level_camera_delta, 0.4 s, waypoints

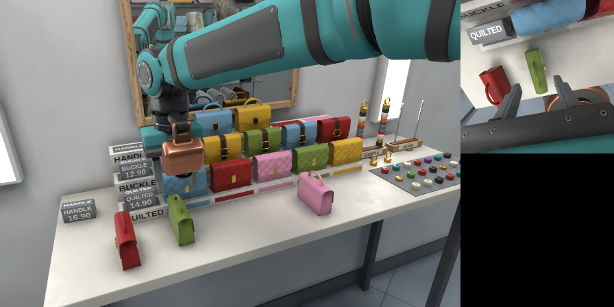R -114 310 568, 0 100 0, 93 0 38, 57. Base. Camera 436, -1 40 92, 100 1 0

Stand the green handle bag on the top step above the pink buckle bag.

R501529499500499500495 B500500500
